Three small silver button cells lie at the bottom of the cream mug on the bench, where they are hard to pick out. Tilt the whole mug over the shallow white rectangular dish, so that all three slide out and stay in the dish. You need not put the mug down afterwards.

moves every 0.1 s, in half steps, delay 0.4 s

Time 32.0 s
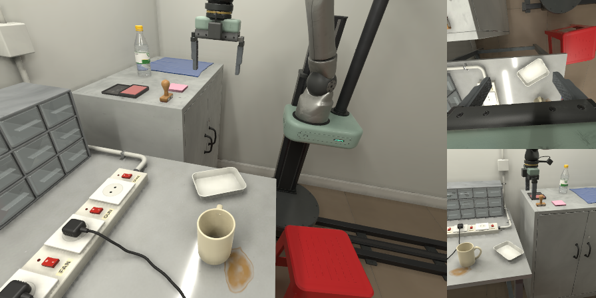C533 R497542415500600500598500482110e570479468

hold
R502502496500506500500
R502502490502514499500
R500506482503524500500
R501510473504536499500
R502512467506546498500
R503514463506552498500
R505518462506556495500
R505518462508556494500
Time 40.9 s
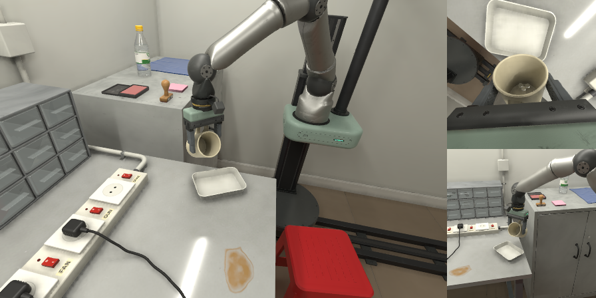C533 R492597399506600493419501442079e560497439

R510520487529498523500
R507516489528500521500
R508512491525500521500
R506506492524498519500
R506502492521498516500
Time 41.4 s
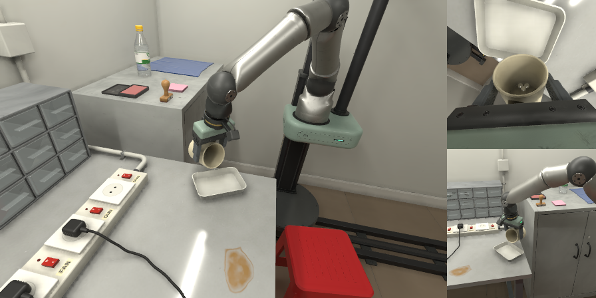C533 R495602394486597520419500441079e570502425

R503500495519500513500
R503500497516500513500
R505500496515500511500
R505498496513500510500
R502500496513500510500
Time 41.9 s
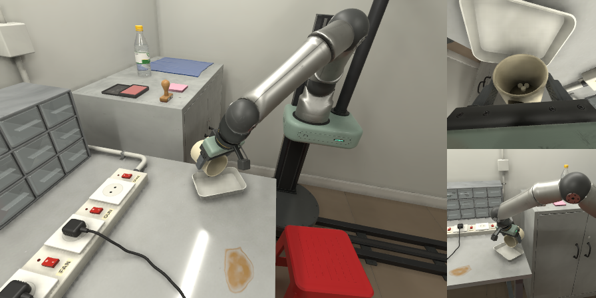C533 R497605392469586542420500440079e580512413

R502500496513500510500
R505500496513500510500
R503498495513500510500
R502498496513500510500
R503500495513500510500
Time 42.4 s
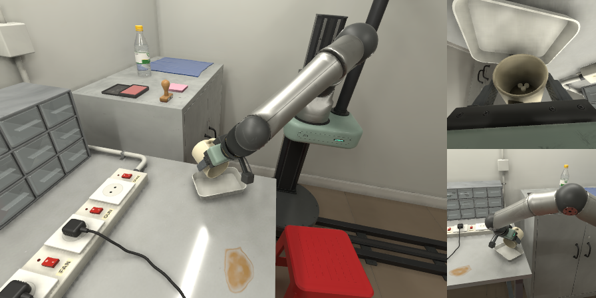C533 R497605391461576553420500440079e585519407

R506500495512500511500
R505500496513500513500
R503498497513500510500
R503500495513500510500
R502498496512500508500
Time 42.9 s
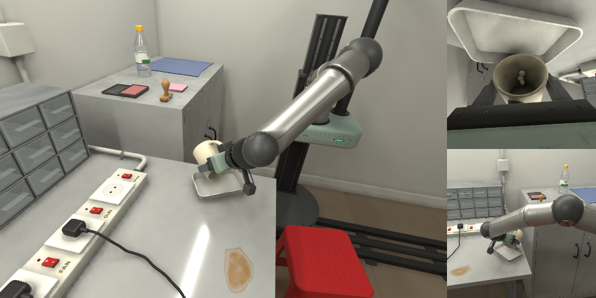C533 R498606389455565561420501440079e588526402

R503500497511500507500
R502498499
hold
hold
hold
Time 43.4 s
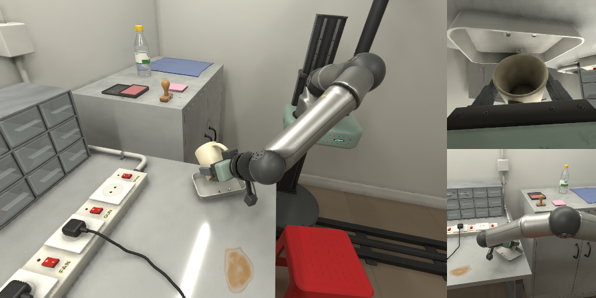C533 R499606388450553568420501441079e591534399

hold
hold
hold
hold
hold
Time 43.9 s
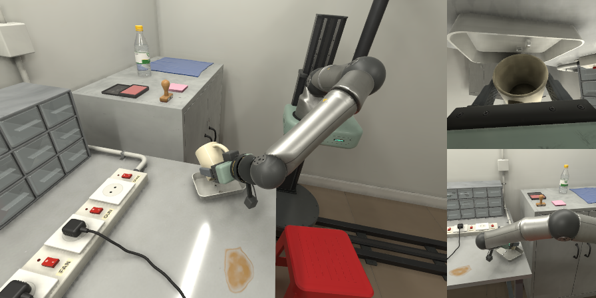C533 R499606388449551570419501441079e592535398

hold
hold
hold
R500488500495502497500
R500476500488506492500
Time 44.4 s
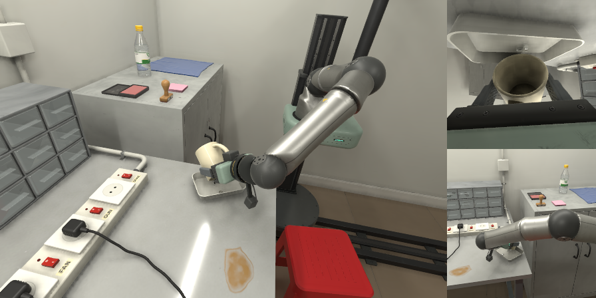C533 R499606388449551570419501441079e592535398

R500468500477512485500
R499468498466516478500
R496468501458520475500
R496470501455522475500
R494472502454522476500
